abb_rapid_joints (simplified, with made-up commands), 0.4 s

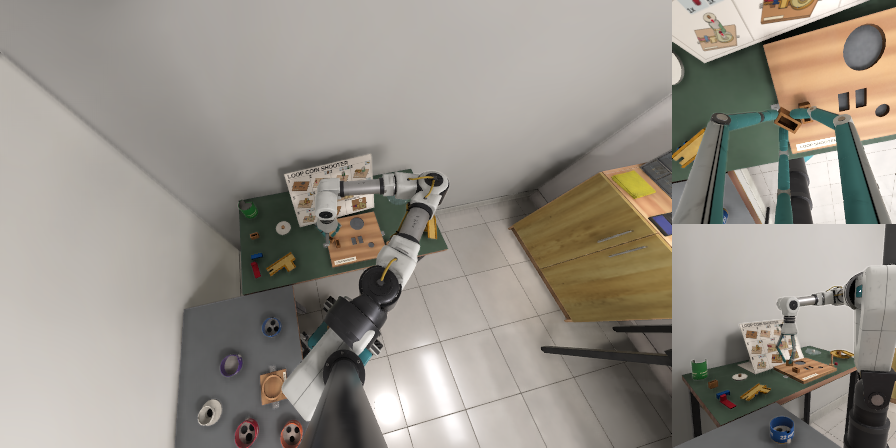R joints 83 84 -90 126 -97 83 32, 343 -324 83, 0 0 -100, -98 -19 0, 20, tips 0 -16 199, 15 9 199, -14 8 199. Torso joints 344. Base. Head -48 64. Camera 53 -56 1048, 29 -32 -90, -74 -67 0
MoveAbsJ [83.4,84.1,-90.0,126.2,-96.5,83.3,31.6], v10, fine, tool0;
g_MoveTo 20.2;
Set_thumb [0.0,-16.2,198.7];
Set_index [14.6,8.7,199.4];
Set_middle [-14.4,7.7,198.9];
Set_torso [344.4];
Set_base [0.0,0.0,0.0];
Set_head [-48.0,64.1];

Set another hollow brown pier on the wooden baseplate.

MoveAbsJ [81.6,96.1,-89.7,128.6,-96.1,81.5,42.2], v150, fine, tool0;
g_MoveTo 5.5;
Set_thumb [0.0,-9.3,196.6];
Set_index [1.8,2.3,195.4];
Set_middle [-2.2,2.1,195.3];
Set_base [-0.1,0.0,0.0];
Set_head [-47.9,64.0];
